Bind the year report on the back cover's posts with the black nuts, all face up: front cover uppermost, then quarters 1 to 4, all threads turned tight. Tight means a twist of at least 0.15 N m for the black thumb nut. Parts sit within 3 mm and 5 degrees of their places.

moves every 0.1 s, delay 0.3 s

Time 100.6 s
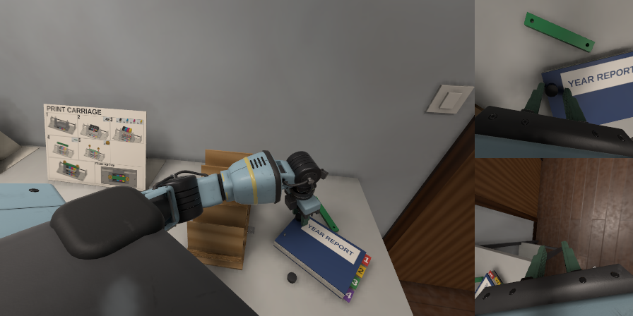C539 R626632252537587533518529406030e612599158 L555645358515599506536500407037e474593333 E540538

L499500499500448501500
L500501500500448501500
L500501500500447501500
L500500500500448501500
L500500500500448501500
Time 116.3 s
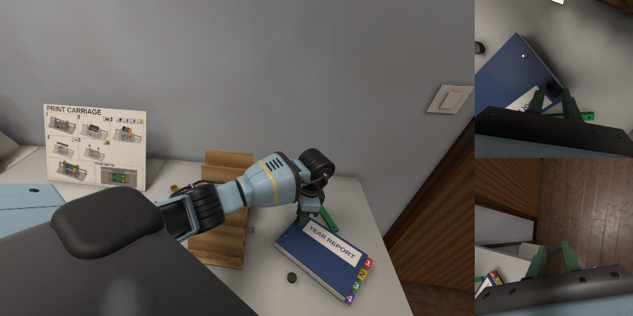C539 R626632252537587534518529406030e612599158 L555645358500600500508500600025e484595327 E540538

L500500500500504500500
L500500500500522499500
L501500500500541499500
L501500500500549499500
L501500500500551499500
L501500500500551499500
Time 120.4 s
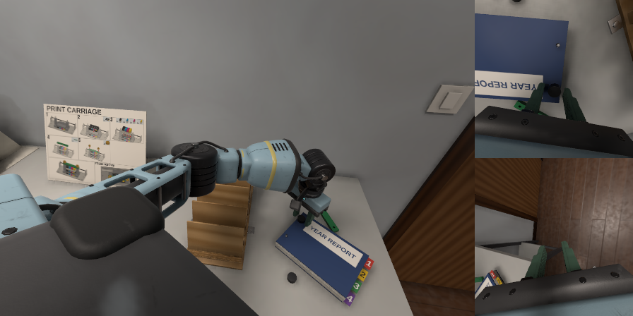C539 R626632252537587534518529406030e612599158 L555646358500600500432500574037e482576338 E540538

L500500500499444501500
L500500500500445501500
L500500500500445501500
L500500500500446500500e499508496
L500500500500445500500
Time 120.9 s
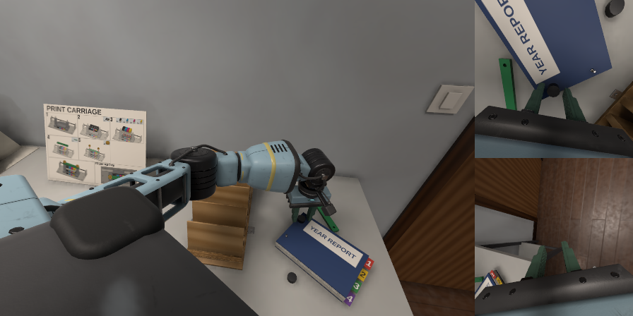C539 R626632252537587534518529406030e612599158 L555645358500600500400500491037e482579338 E540538

L500500500500446501500
L500501500500445501500
L500500500500445501500
L499500500500445501500
L499500500500445501500
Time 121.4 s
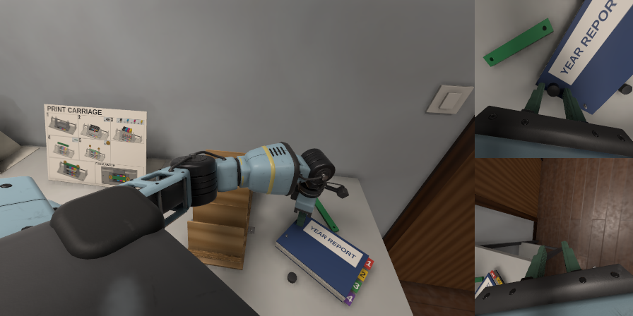C539 R626633252537587534518529406030e612599158 L555646358500600500466500406037e482582336 E540538

L500500500500446501500
L500500500500446501500
L500500500500445501500e501511495
L500500500500445501500
L499501500500445501500
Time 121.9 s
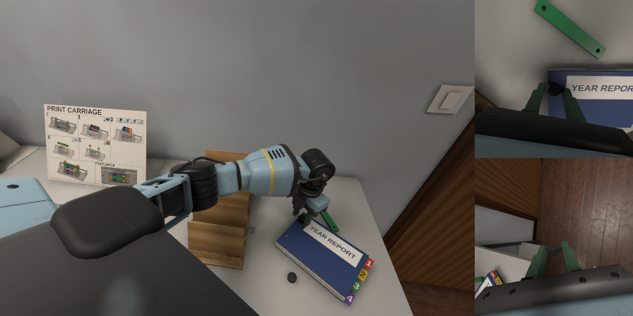C539 R626633252537587534518529406030e612599158 L555646358500600500555500417037e482585334 E540538

L500499501500445500500
L500500500500445501500
L500501499500445501500
L500500499500446501500
L499501500500445501500
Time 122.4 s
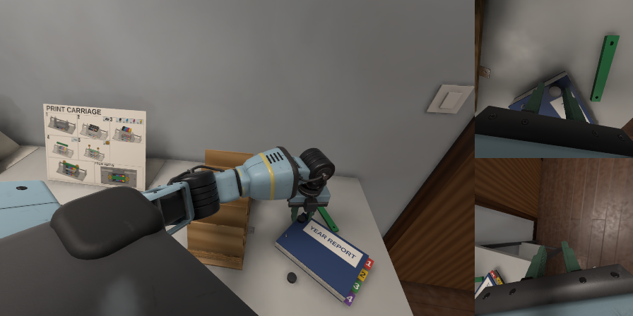C539 R626632252537587534518529406030e612599158 L555645358500600500600500504037e482589332 E540538

L500500501500445501500
L500500500500449501500e505509491
L500500500500468501500
L500500500500489500500
hold
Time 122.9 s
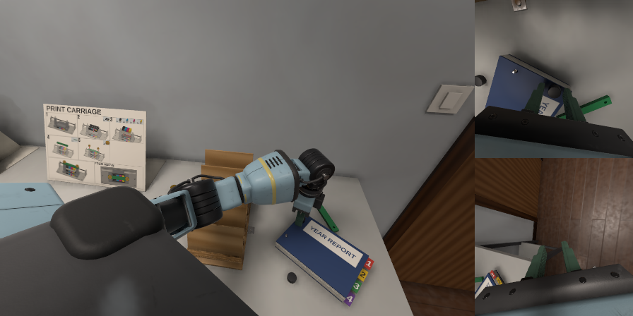C539 R626632252537587534518529406030e612599158 L555645358500600501548499588037e483593329 E540538

L499501500
L500500500500500500497
L501500500
L502500500
hold
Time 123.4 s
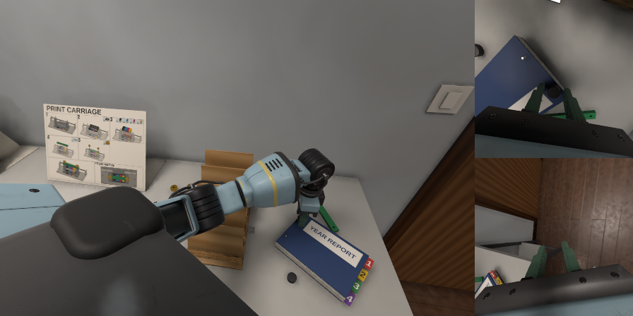C539 R626632252537587534518529406030e612599158 L555645358500600501511499599037e484595327 E540538

L501500500
L501500500500500500466
L500500500
hold
hold
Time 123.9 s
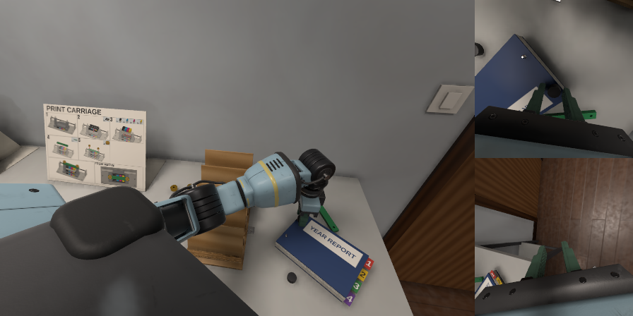C539 R626632252537587534518529406030e612599158 L556645358500600500511499599034e485595327 E540538

L500500500500504500500
L500500500500522500500
L500500500500541500500
L500500500500550499500
L500500500500551499500
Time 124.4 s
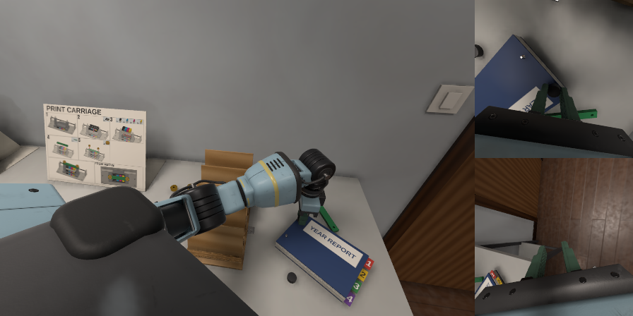C539 R626632252537587534518529406030e612599158 L556645358500600500513499599024e485595327 E540538

L500500500500551499500
L501500500500550499500
L501500500501551499500
L501500500501552498500
L501500500500552498500
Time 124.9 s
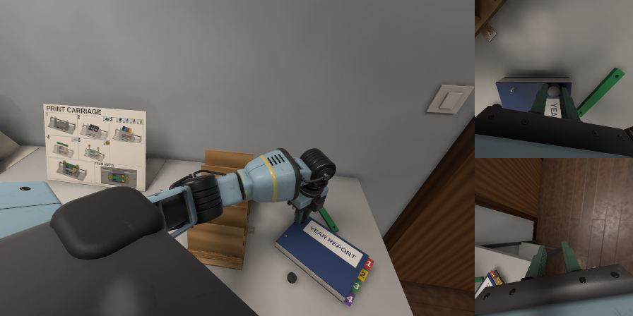C539 R626632252537587534518529406030e612599158 L556645358500600500589501545024e484591330 E540538

L501499500500551498500
L501499500500551498500
L501499500500552499500
L501499500500551499500
L501499500499551499500
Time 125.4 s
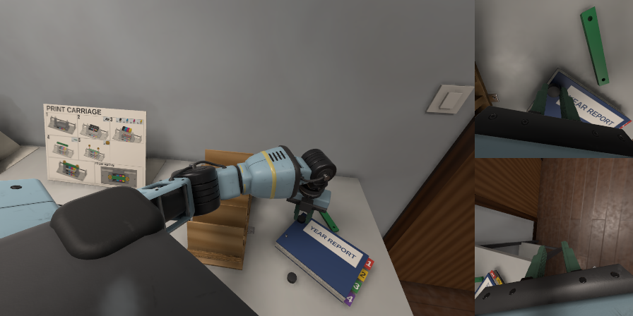C539 R626632252537587534518529406030e612599158 L556645358499600501592501461024e483587333 E540538

L501499500499551499500
L501499500500551499500e499497501
L501499500500551498500
L500499500500551499500
L500499500500552499500
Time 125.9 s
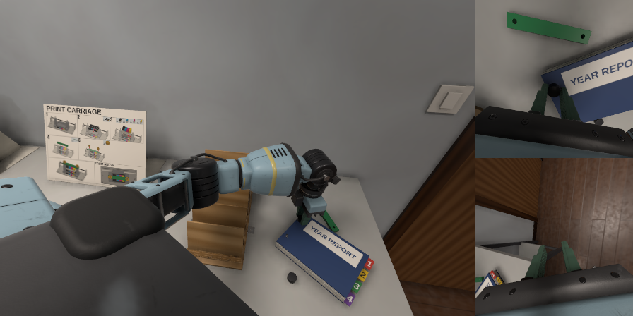C539 R626632252537587534518529406030e612599158 L556646358499600501511501401024e483583335 E540538

L500499500500552499500
L500499500500551500500
L500499500501551500500
L500499500500552499500
L500499500500551499500
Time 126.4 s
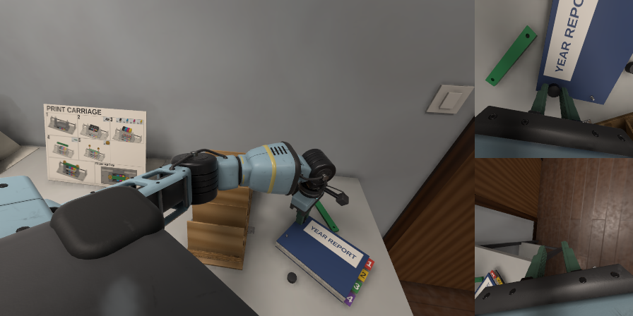C539 R626632252537587534518529406030e612599158 L556646358500600500424500435024e482581336 E540538

L500499500500551499500
L501499500500552499500
L501500500500552499500
L501500500500552498500
L500500499500552498500
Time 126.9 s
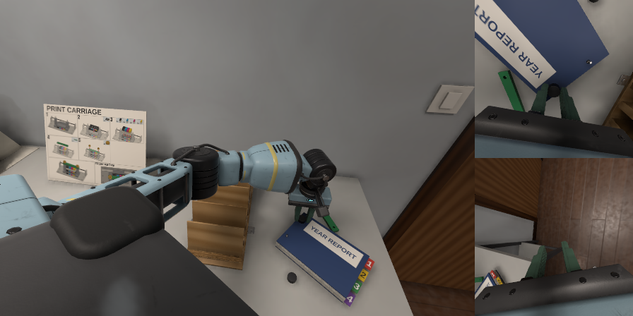C539 R626632252537587534518529406030e612599158 L556646358500600500401499515024e483578337 E540538

L500500499500547499513
L500500499500530500500
hold
L500500500
L500500501500496500500
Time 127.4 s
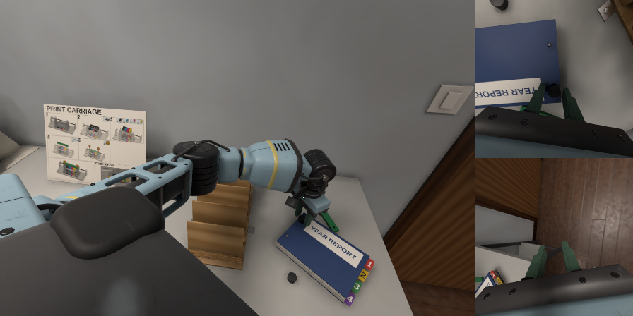C539 R626632252537587534518529406030e612599158 L556646358500600501460499592037e483575338 E540538

L500500500499477500500
L500500500499457500500
L500500500500447501500
L500500500500446501500e499507498
L500500500500445501500
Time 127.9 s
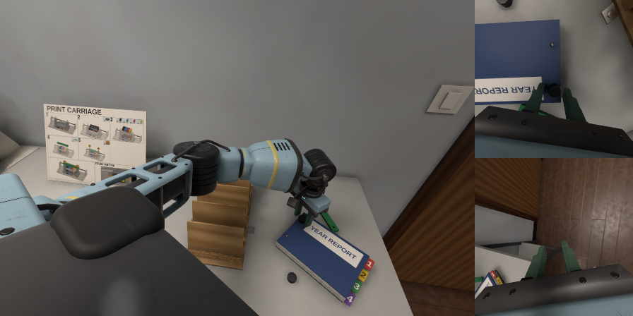C539 R626632252537587534518529406030e612599158 L556646358500600500451500587037e483575338 E540538

L499500500500445500500
L500499501500445500500
L499500500500445501500
L500500500500445501500
L500501500500445501500
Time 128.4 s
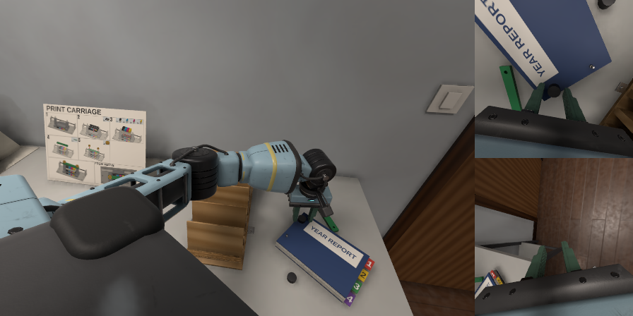C539 R625632252537587534518529406030e612599158 L556645358500600500400500504037e482578337 E540538

L500500500500446500500
L500500500500446500500
L499500500500445501500e500508496
L500500500499445501500
L500500500500446501500
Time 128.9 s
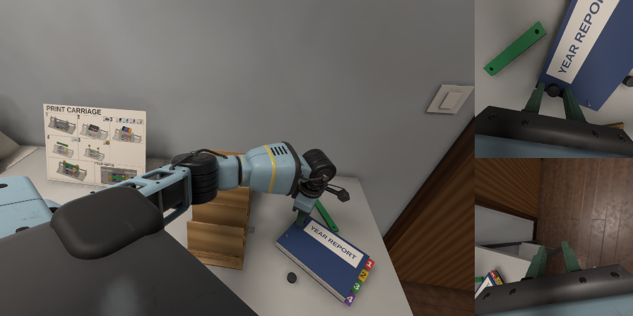C539 R626632252537587534518529406030e612599158 L556646358500600501445501417037e482581336 E540538

L500500500500445501500
L500501499500445501500
L500500500500445501500
L500500500500445501500
L499500500500446500500
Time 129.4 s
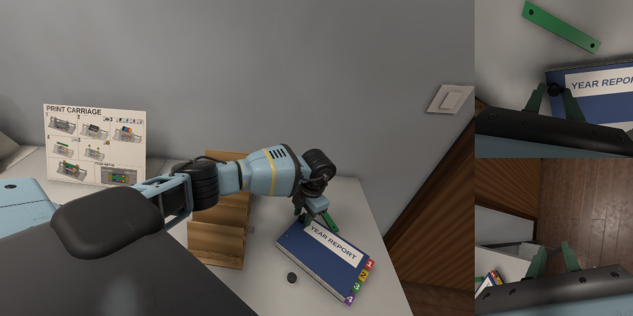C539 R626632252537587534518529406030e612599158 L556646358500600500552500415037e482584335 E540538

L499500500500445501500e501510494
L499501500500445501500
L500501500500446501500
L500500500500446501500
L500500500500445501500
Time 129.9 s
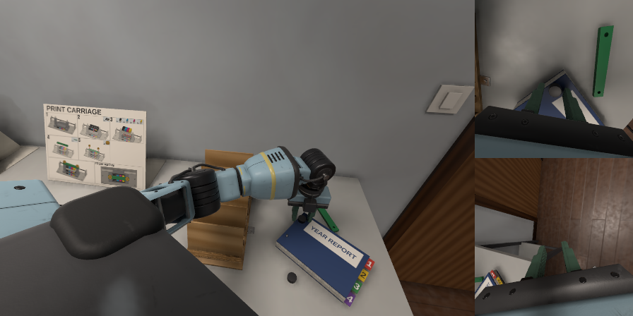C539 R626632252537587534518529406030e612599158 L556645358500600500600500501037e483588332 E540538

L500500500500446501500
L500500500500445501500
L500500500500449501500
L500501500500469501500
L500500500500489500500
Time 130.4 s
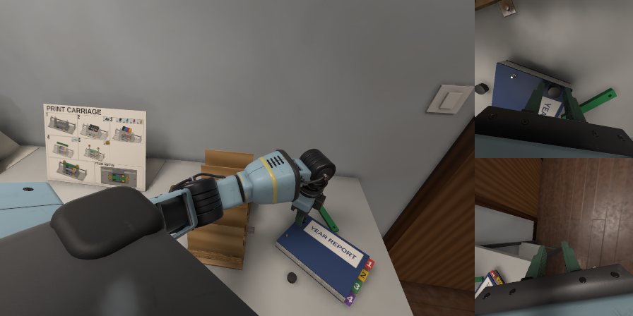C539 R626632252537587534518529406030e612599158 L556645358500600500551500586037e484592329 E540538

hold
hold
L501500500500501500497
L502500500
L502500499500500500500
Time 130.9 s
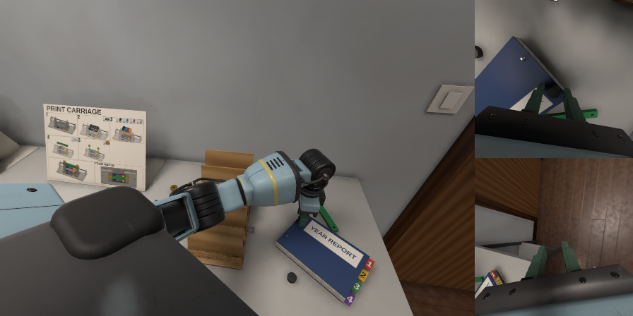C539 R626632252537587534518529406030e612599158 L556645358500600501515499599037e484594328 E540538

L501500500500500500466
hold
hold
hold
L500500500500503500500
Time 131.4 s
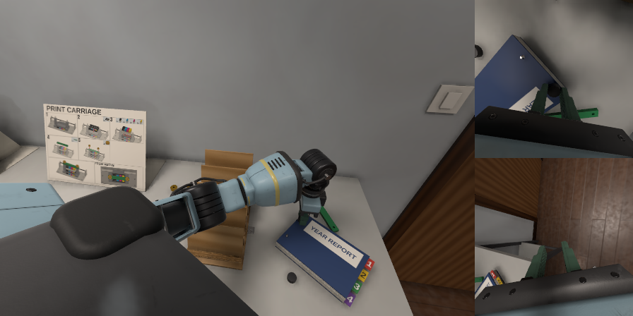C539 R626632252537587534518529406030e612599158 L556645358500600501515499599024e485594328 E540538

L500500500500521500500
L500500500500540500500
L500500500500548499500
L500500500500550499500e498495504
L501500500500550499500
L501500500500551499500
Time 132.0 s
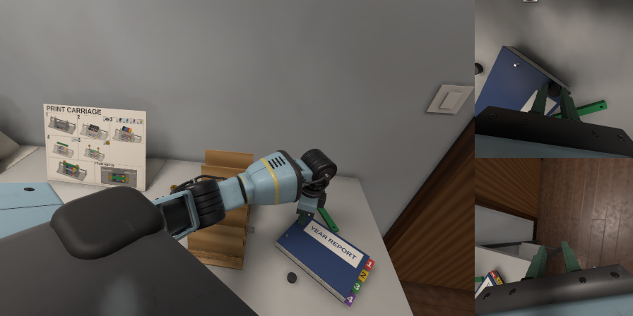C539 R626632252537587534518529406030e612599158 L556645358500600500544500590024e485592329 E540538

L501500500500551498500
L501499500500550498500
L501499500500550498500
L501499500500551498500
L501499500500551498500
